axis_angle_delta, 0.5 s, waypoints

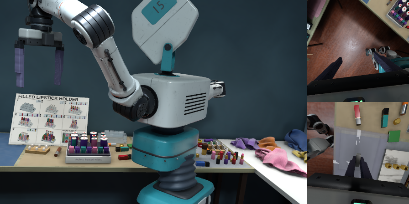R 299 -359 880, 0 0 -100, 71 -71 0, 18. L 306 398 1242, 0 0 -100, 0 -100 0, 128. Base. Camera -534 991 1390, 54 -82 -18, -82 -56 9

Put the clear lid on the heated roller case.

right position: 1.5 1.4 5.5; rotation: -0.79 -0.61 0.06 0.5; gripper: 0.0
left position: 0.0 0.0 0.0
base: 0.0 0.0 0.0
